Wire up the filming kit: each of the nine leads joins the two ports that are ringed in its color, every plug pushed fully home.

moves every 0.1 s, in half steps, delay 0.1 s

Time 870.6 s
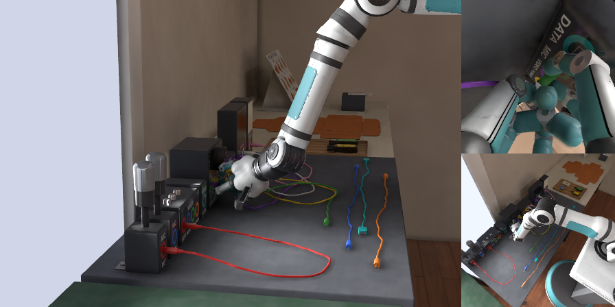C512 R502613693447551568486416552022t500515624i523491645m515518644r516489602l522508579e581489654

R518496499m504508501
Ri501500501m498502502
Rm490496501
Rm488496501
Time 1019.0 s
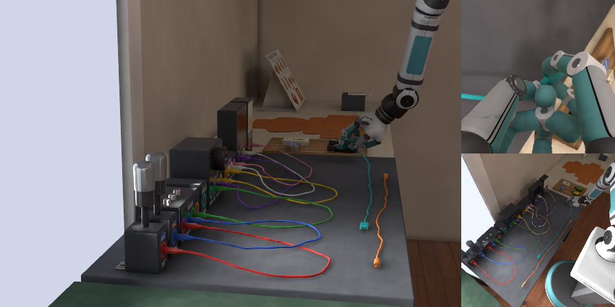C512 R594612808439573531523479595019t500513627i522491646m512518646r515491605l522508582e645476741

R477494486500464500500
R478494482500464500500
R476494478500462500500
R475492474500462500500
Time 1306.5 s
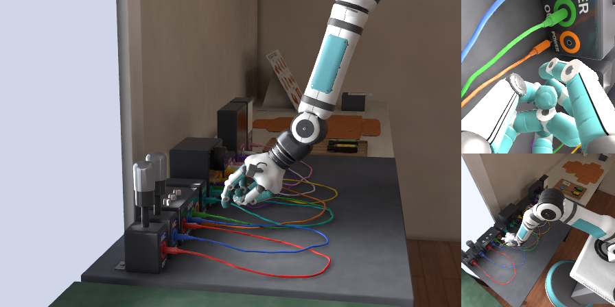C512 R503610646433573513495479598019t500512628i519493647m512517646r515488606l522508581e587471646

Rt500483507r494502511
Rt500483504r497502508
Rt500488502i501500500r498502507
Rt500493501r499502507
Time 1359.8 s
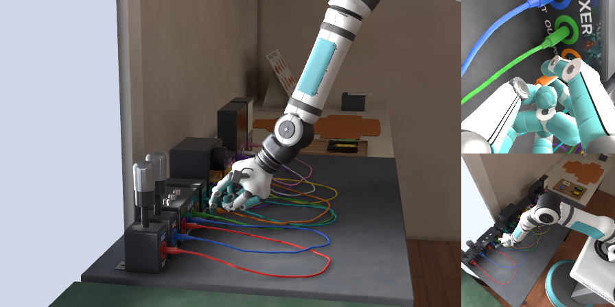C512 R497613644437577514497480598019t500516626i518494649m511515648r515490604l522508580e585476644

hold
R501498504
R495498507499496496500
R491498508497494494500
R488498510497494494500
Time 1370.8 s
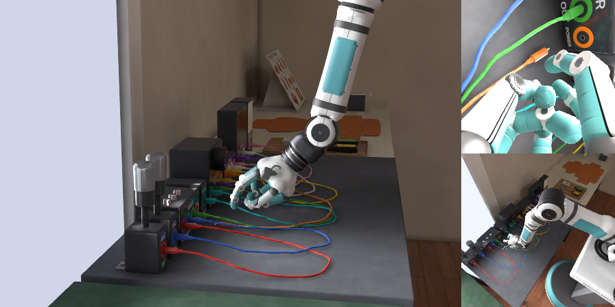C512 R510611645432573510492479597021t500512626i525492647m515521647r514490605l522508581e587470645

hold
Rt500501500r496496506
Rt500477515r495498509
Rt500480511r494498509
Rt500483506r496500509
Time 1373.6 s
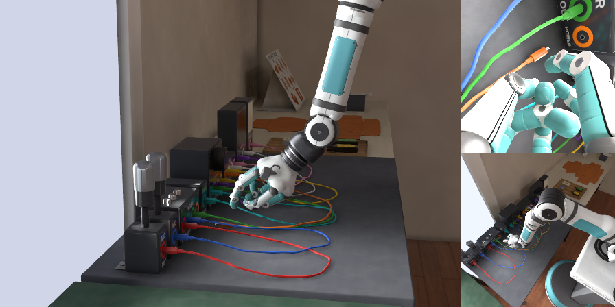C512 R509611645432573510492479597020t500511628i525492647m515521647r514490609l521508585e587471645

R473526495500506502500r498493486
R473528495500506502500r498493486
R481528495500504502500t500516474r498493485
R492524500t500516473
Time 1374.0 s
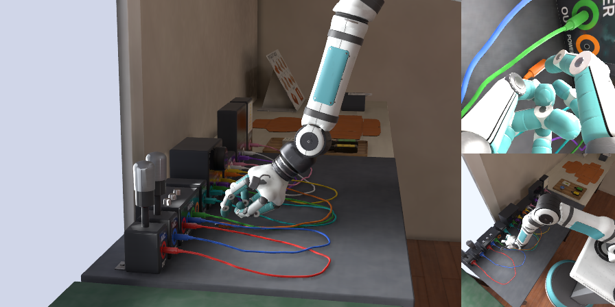C512 R504617644432572513496478598020t500512628i525492647m515521647r514491608l521508584e585477643

R498522500t500516473
R502520502t500516473
R502512502t500516476
Rt500516476
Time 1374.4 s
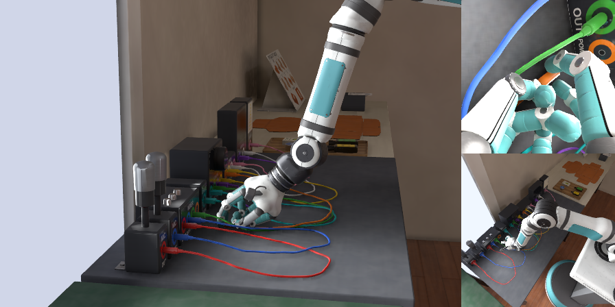C512 R502623644432572514497478598020t500512626i525492647m515521647r514491606l521508582e584483643

hold
Rt500516475
Rt500516474
Rt500516473i490503500m494492500
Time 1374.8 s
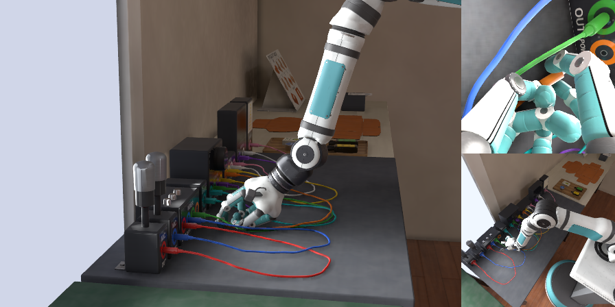C512 R502623644432572514497478598021t500512627i525492647m515521647r514491606l521508582e584483643

hold
Rt500515476
Ri491503498m495492498
R504504501i488505495m493489496
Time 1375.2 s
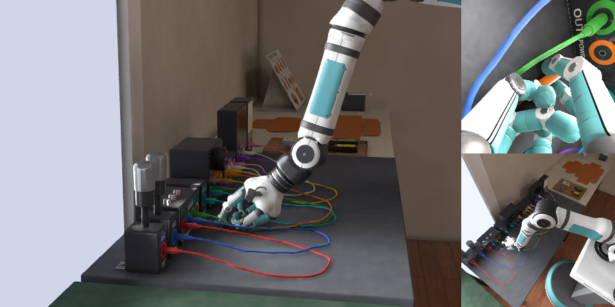C512 R502622644431571514497478598017t500512627i520493649m512517648r514491605l521508582e584483643

Rt500516475i485507493m492486494
Rt500516474i483508491m492483491
Rt500516473i483510489m492482489
Rm495482489
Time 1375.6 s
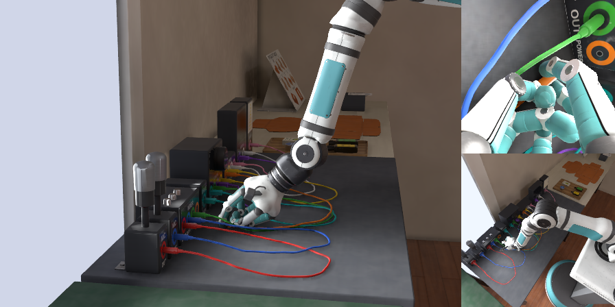C512 R502622644431571514497478598015t500513627i516493648m509515648r514491605l521508582e584483643

Rt500515476i487512490m497482490
Ri488513490m499482490
Ri489514490m501481490
Rt500515475i490515490m502480490
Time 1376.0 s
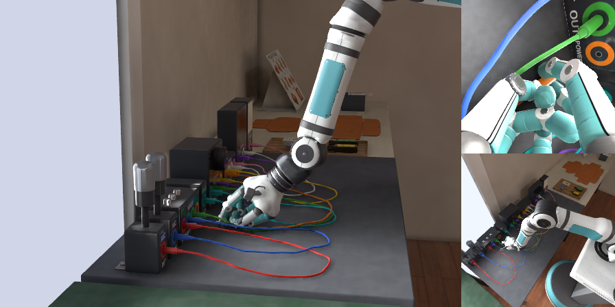C512 R501622644431571514497478598015t500513627i515493647m508515647r514491605l521508582e584483643

R509506502t500515474i490516490m502479490
R509502502500502498500i489517490m502478489
R506498501500504498500
R502494502500504498500
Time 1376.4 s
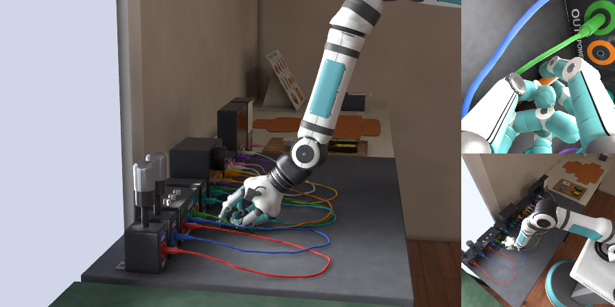C512 R502622644431571515498478598015t500512626i516493646m510514647r514490605l521508581e584483642

R500488502500506498500
R496482503500508500500
R494482503500506500500
hold
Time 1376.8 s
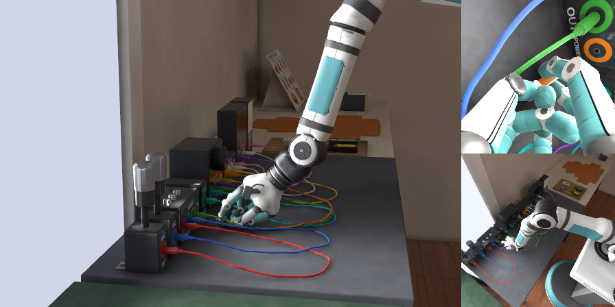C512 R501620644433572518502478598015t500513626i516493646m509514646r514490605l521508581e584481642

R501494504
hold
hold
hold
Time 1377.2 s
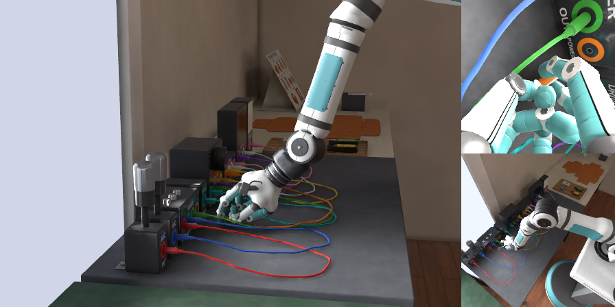C512 R501619644433572518503478598015t500513626i516493646m509514646r514490605l522508581e584481642

R498488502499500494500
R490478502495500487500
R482472501495498485500
R478476502495496485500
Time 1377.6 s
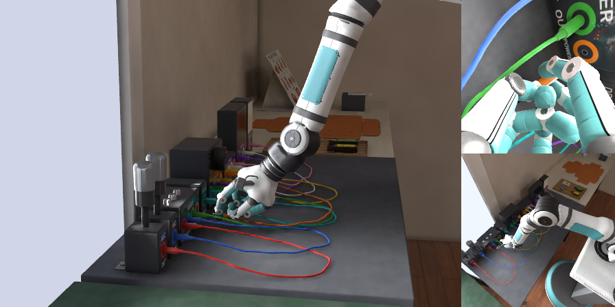C512 R499616644439577516501480598015t500513626i516493646m509514646r514490605l522508581e585477643

R486484501
hold
hold
hold
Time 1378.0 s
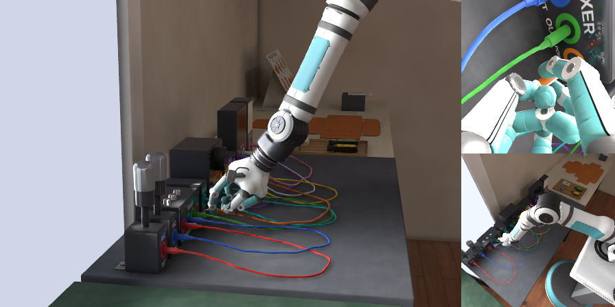C512 R497614644442580514499481598015t500513626i516493646m509514646r514490604l522508581e585476645

R497498505500498498500
R489498506499496496500
R485498507499496494500
R485496507
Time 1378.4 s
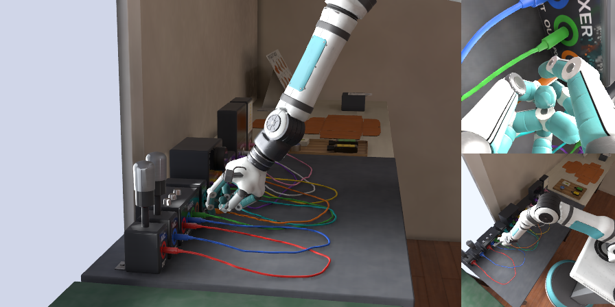C512 R494614645444582513496482598015t500513625i516493646m509514646r514490604l522508581e585477646

R489496504500498498500
R493498503
R493498503
R493498503
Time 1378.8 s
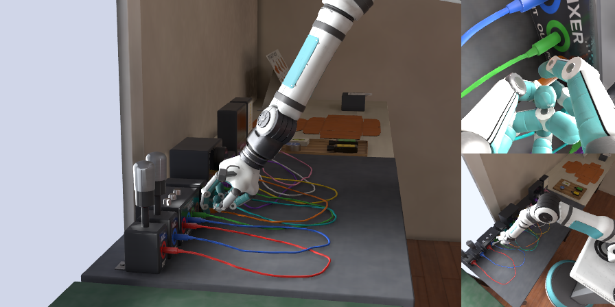C512 R492614645444582512495482598015t500513626i516493646m509514646r514490604l522508581e584478647

R494498503
R494496503
hold
hold
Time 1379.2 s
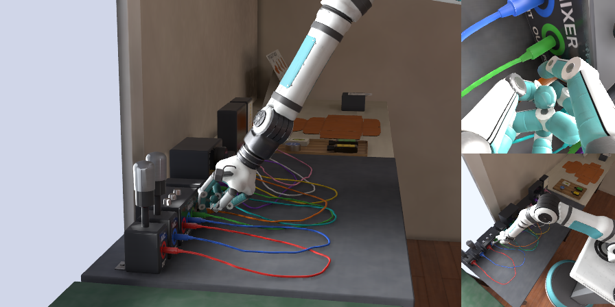C512 R490614646445582512495482598015t500513625i515493646m509513646r514490604l522508581e584479647

hold
R497496505
R495496505
R493496505
R491496504
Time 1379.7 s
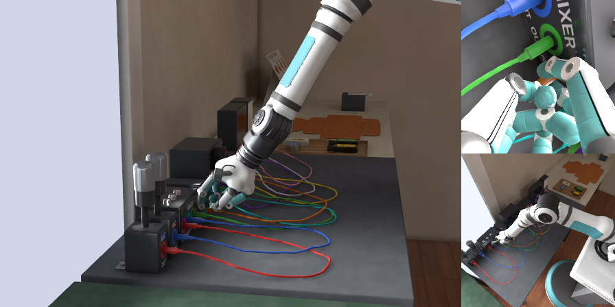C512 R490614646445582512495482598015t500513626i514492645m508513645r515490604l522508581e584479647

hold
hold
hold
hold
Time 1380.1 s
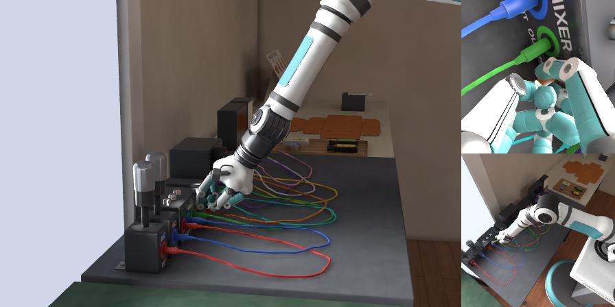C512 R489614646445582512495482598014t500513625i512492645m505512644r515490604l522508580e584480647

hold
R497494505
R497494505500500502500
R495492505
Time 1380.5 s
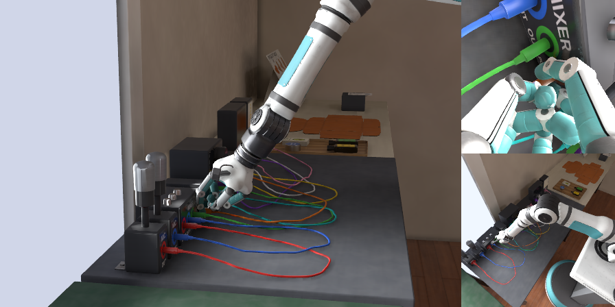C512 R489614646445582512495482598013t500513625i512491644m505512644r515490604l522508580e584480647

R495492505501500504500
hold
hold
hold
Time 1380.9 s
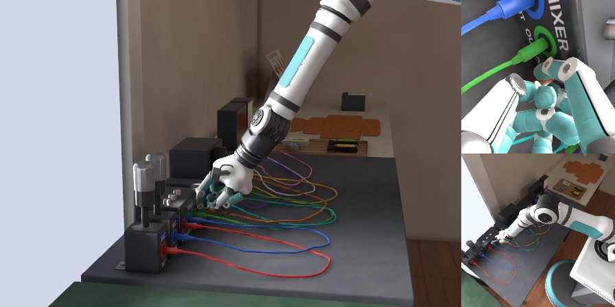C512 R489614646444582512495482598013t500514625i511491644m505512644r515490603l522508580e584480647

hold
R502496502
R504500501
R504500501
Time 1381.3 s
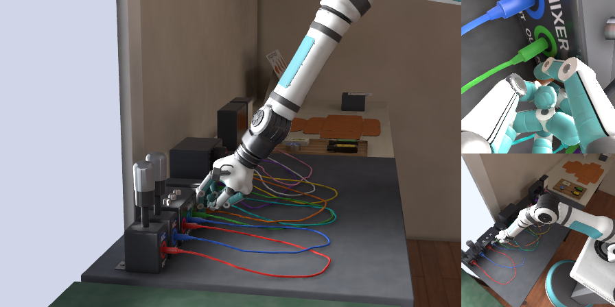C512 R489614646443581513495481598014t500514624i511491644m505512644r515490603l522508580e584480647

hold
hold
Ri510497500m506508500
Rt500514475
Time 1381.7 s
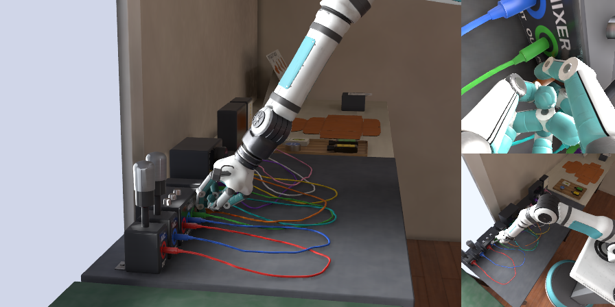C512 R489614646443581513495481598015t500514625i513491644m506513644r515490603l522508580e584480647

Ri510497499m506508499
Ri510497499m506508499
Rt500514476i510498498m506508498
Rt500514477i511498499m507508498
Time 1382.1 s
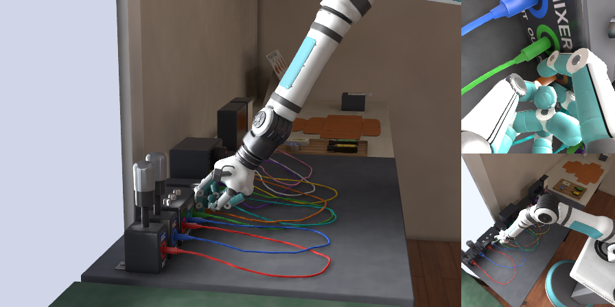C512 R489614646443581513495481598020t500514624i518488641m510519641r515489603l522508580e584480647

Ri515498502m508508499
Ri522497507m511509501
Rt500514475i520499507m511508504
hold
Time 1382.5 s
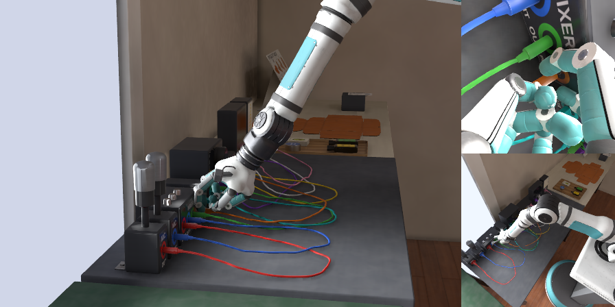C512 R490614646443581513495481598028t500514625i523487640m518529640r515490603l522508580e584480647

hold
Ri501500504m494492502
R494494503i498501503m495492502
R506494499497502494500i498502503m495491502
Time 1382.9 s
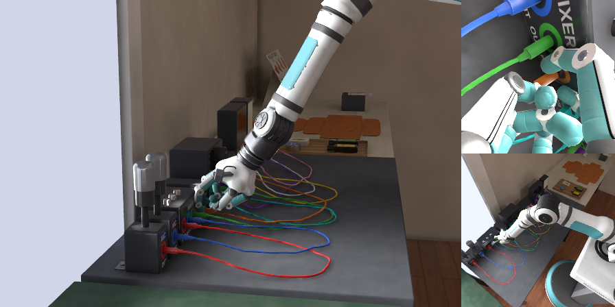C512 R489614646443581513495481598025t500513625i520486642m513526643r515489603l522508580e584480647

R522498496496500491500i505502504m498489501
R531500494498500488500i509502504m500492500
R533502494498500488500i505501502m502499501
R530506496498500488500i501502500m503504501
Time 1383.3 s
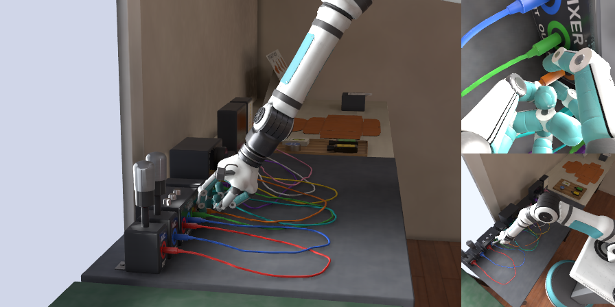C512 R494614645449585511494484598020t500514624i527489647m513517644r515489603l522508579e585477647

R522510498498500488500t500514477m502505502
R512506500497500493500
Rt500514476i499501500
Rm501500501
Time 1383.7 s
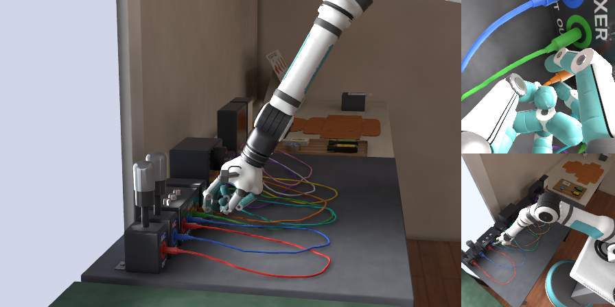C512 R497616644454588510493486599023t500514625i526490646m515522645r515489603l522508579e585477647

hold
Ri499501501
Rt500514477
Ri490504501m494492501
hold
Rt500514476i490504500m494492500
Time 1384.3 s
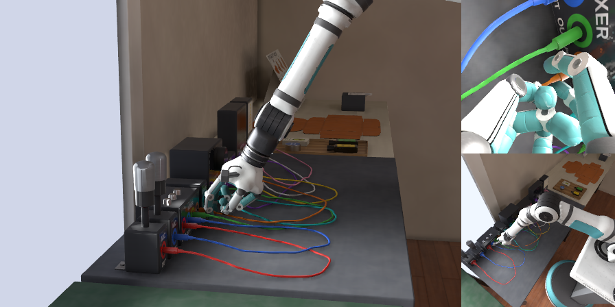C512 R497616644454588510493486599021t500514624i521493648m514519647r515489603l522508579e585477647

Ri488504498m494491499
Ri487504496m493490497
Rm493490497
Rt500514478i492503497m493490496
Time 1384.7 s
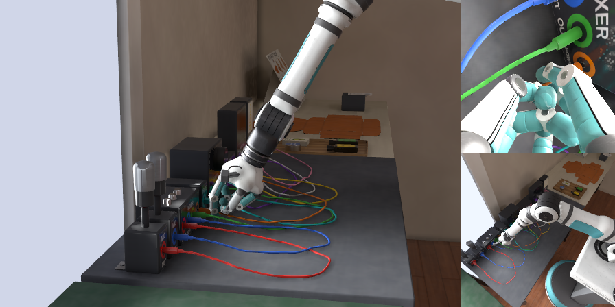C512 R497616644454588510493486599014t500514624i509496646m506510647r515489602l522508579e585477647

Ri490505495m492487493
Rt500514477i488507492m491485490
Ri488509491m491484488
Rt500514476i495506496m497492495
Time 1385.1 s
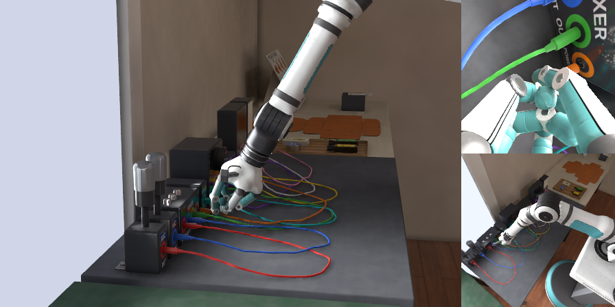C512 R497616644454588510493486599010t500515624i504496645m502506646r515489602l522508579e585477647

Ri499504499m500496498
Ri500503499m500497498r497494491
Rt500513478
Ri499506498m500494496
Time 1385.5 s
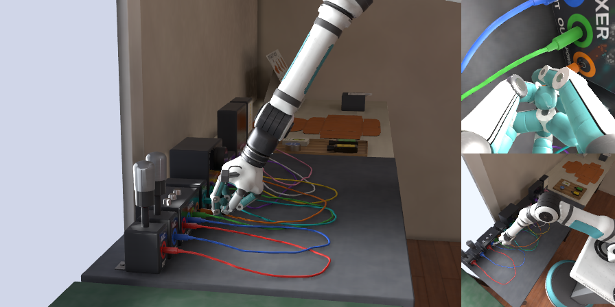C512 R497616644454588510493486599011t500515624i505496645m503507646r515489602l522508579e585477647

R498494502i499508497m499491495
R494490503t500513477i498511496m499488493
R491490506t500513476i499505499m499493497
R487490507i499507499m500492497
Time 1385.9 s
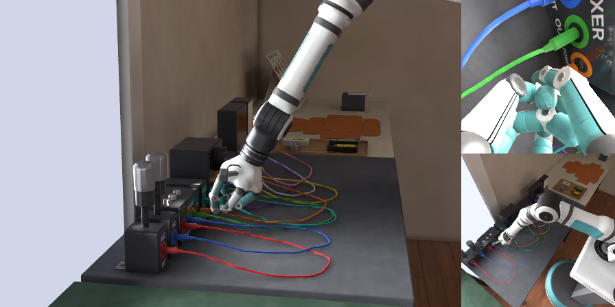C512 R496615644454588510493486599011t500515624i504496644m502506644r516489602l522508579e585477647

R485492507i500510499m500490496
R483494505i502513500m501487495
R487496505i506515501m502484494
Ri509514503m503482493
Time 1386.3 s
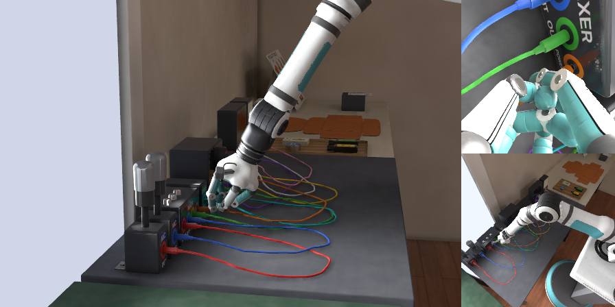C512 R494614645454588510493486599011t500515623i501497643m502507645r516489602l522508579e584478648

Ri506507501m503480490
Ri503504500m502478488
Ri502503500m502478487
Rm502484490
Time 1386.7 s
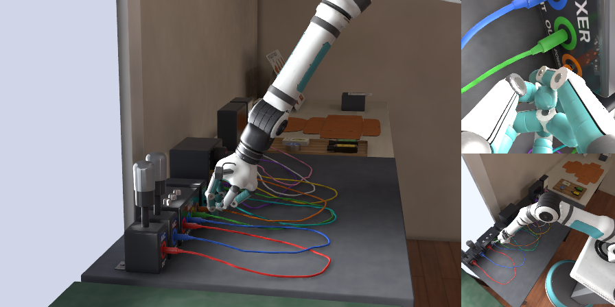C512 R494614645454588510493486599009t500514623i502493644m502503644r516489602l522508579e584478648

R496494501500498500500m503485491
R496494499m504488493
Rm505489495
R492496500m506491497
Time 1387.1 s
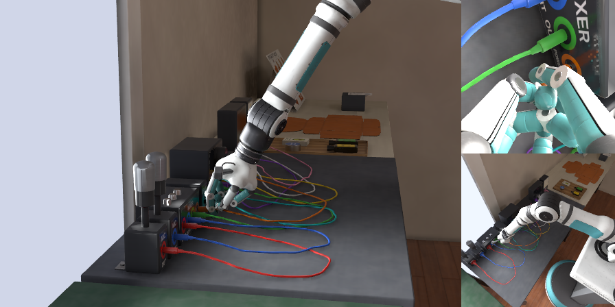C512 R494614645455589510493485599009t500515623i504492645m502502642r516489601l522508578e584478648

R488496500m506492500
R484496501m507494502
R482496501m508496503
R480494502i500515497m510499504
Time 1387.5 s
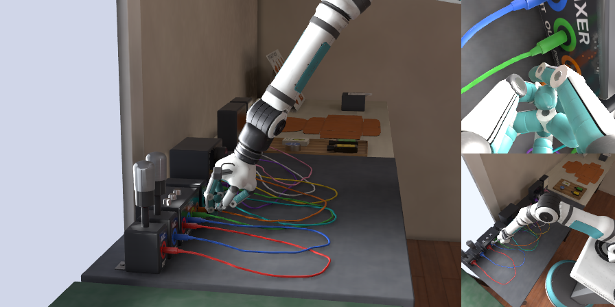C512 R493615645455589510493485599008t500514622i504491646m501502644r516488601l522508578e584479648

Ri499517495m511500504
Ri497517493m512501503
R487492498i499512497
Ri500509499m513500500
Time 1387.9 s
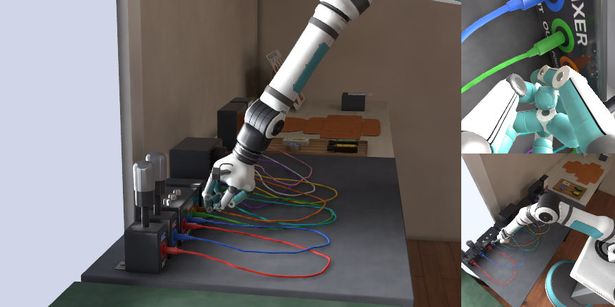C512 R492615646455589510493485599010t500515623i503496643m502504645r516489601l522508578e584480648

Ri503511501m514499500
R491492498i505513501
R497490496i508514502m516497502
R502490498i509514502m516495503
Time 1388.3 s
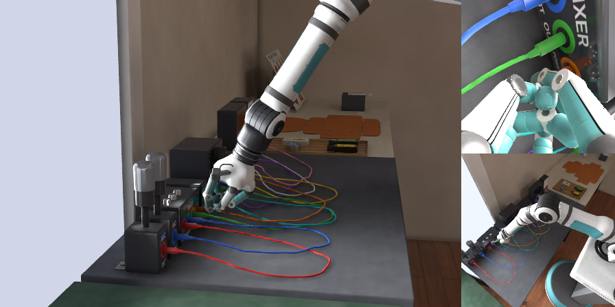C512 R493615645455589510493485599012t500515622i503498644m503507643r516489601l522508578e584479648

R504490499i509514501m513490501
R502490500i507514499m508485498
hold
hold
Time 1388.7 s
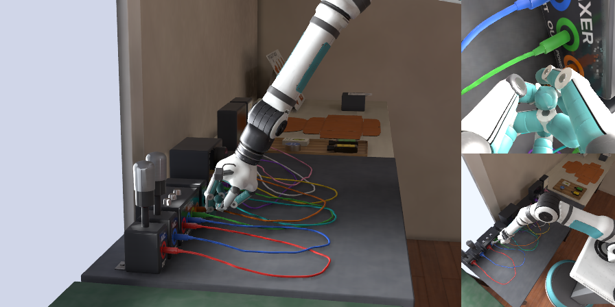C512 R494615645455589510493485599014t500515623i508498647m507507647r516489601l522508578e584478648

Ri495501497m496496497
Ri491502494
Ri510497501m506508501
R502496500i510499501m508507501
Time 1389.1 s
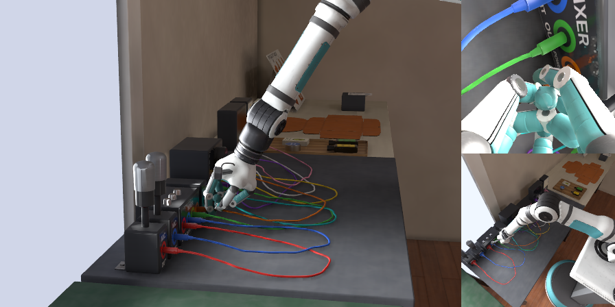C512 R493614645454589510493486599013t500515622i505496645m503508646r516488601l522508578e584478648

Ri511499501m509506501
Ri511500500m511505500
Ri511501499m512504499
Ri511501499m513503499
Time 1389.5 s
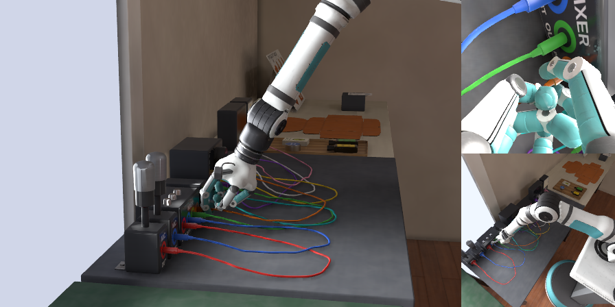C512 R493614645454588510493486599021t500515622i520494645m512517646r516488601l522508578e584478648

Ri512500499m513503498
Ri514497501m512505498
Ri506497503m508506500
Ri497498502m501506502
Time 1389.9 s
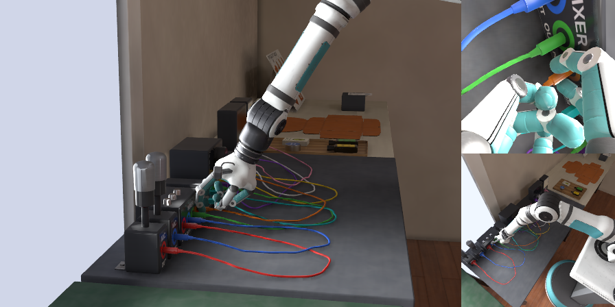C512 R493614645454588509493486599029t500515623i532493645m524522644r516488601l522508578e584478648

Ri492499501m493502503
Ri493500500m485499502
Rt500513477m491496501
Rm497496499
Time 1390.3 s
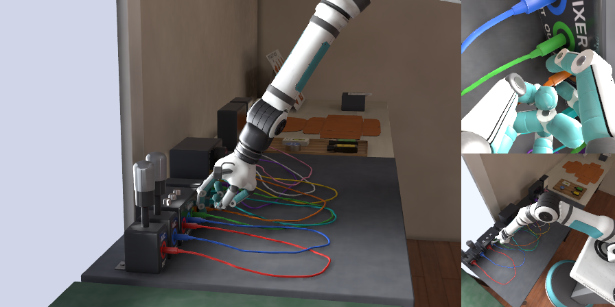C512 R493614645454588509492486599026t500515624i526492647m514525648r516489601l522508578e584478648

Rm502497499
R511490502500500502500
R518476501501500504500
R521474502501500506500
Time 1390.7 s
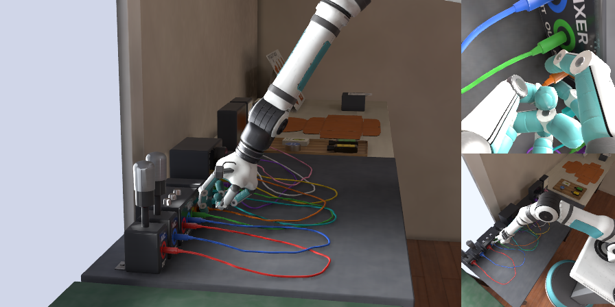C512 R494613645454588510493485599025t500516622i525492647m515522647r516488601l522508578e584477648

R517482505501500508500
R513490506501500508500
R511492506501500508500
R511492506502500510500
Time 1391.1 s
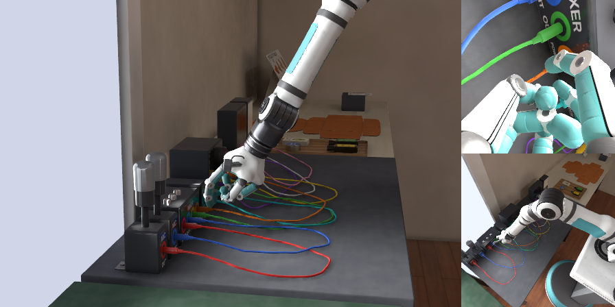C512 R497610645449585511493484598026t500516623i525492647m516522647r516488601l522508578e586472647

R511492506502500510500
R512492508503498514500
R512492510503498518500
R512492510503498518500
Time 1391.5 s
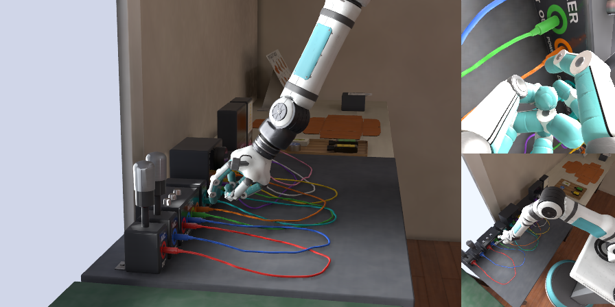C512 R499608647441580512494481598026t500516622i525492647m516522647r516488601l522508578e587470647

R512492508503500516500
R509492506503500514500
hold
hold
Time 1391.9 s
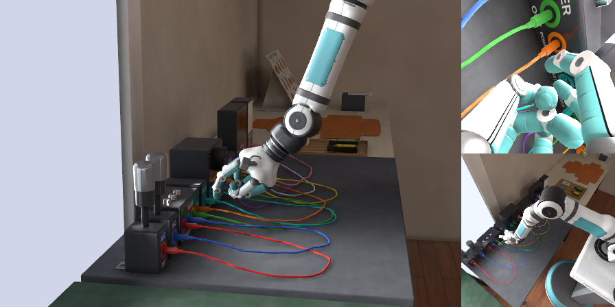C512 R500607648433573513496479598026t500516622i525492647m516522647r516488600l522508578e587469647

hold
R507496503
R518486501500500498500
R536474495499500494500
R555460490496500491500
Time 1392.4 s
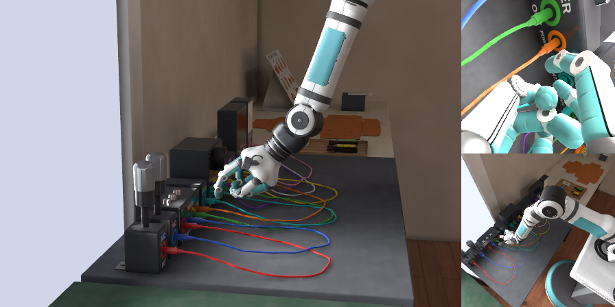C512 R502605648434574513495479598026t500516622i525492647m516522647r516488600l522508578e589465647

R571452487497500486500
R581446487497500484500
R589444485497500482500
R591446487497500482500
